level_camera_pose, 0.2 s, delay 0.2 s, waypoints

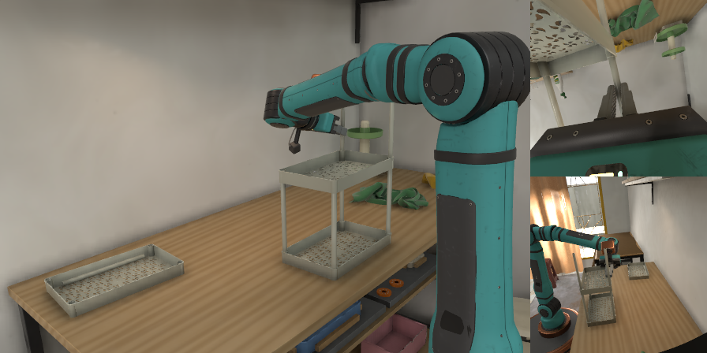R 199 217 1260, 73 37 57, -62 0 78, 11. Base. Camera 518, -1 26 97, 100 4 0
R550554565573537557438500578011 B500500500

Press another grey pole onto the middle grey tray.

R549556565573537558438500578000
